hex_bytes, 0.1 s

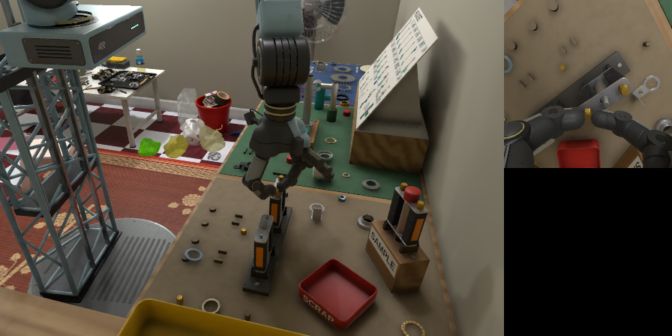R 53 475 653, 0 100 0, 82 0 57, 7, tips 0 -16 158, 30 123 158, 0 14 161, -30 124 157. Base. Camera 1359, 0 54 84, 100 0 0

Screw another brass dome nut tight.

8027F68098068017C5FFF8007E57F58007F47FE8008167F6800800800800800800
